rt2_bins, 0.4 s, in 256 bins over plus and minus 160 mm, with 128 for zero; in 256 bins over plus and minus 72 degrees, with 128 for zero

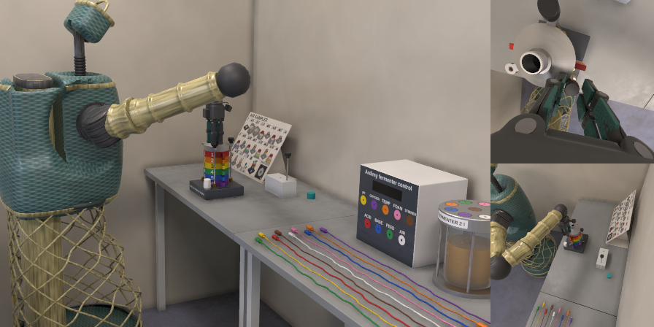R 566 -119 252, 0 0 -100, -7 -100 0, 30. Base. Camera -618 -2487 780, 48 85 -23, 87 -49 2

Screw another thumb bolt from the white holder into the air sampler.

0 129 128 128 128 127 210 188 128 128 128
